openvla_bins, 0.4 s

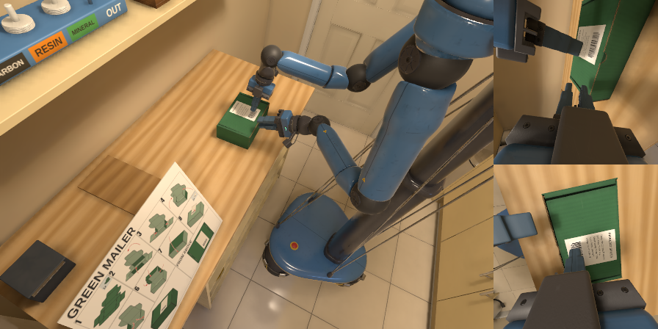R 30 -233 1103, -25 65 72, -89 -44 9, 0. L 58 -163 1047, -88 -13 46, 27 67 69, 16. Base. Camera 889, 9 -57 -82

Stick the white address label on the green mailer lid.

152 92 121 128 128 128 109 124 136 112 118 147 113 187 128 128 128
